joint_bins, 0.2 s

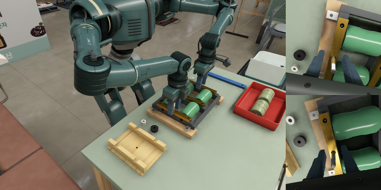R joints 87 38 -101 115 -98 80 -102, 384 -121 70, 0 0 -100, -1 100 0, 34. L joints 85 35 -98 114 -99 81 81, 384 103 71, 0 0 -100, 1 -100 0, 40. Torso joints 399. Base. Camera 672 -632 600, -52 59 -62, 75 66 -1

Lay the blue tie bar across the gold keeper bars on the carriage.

135 129 134 131 137 135 128 78 134 129 134 130 137 135 128 92 128 128 128 128
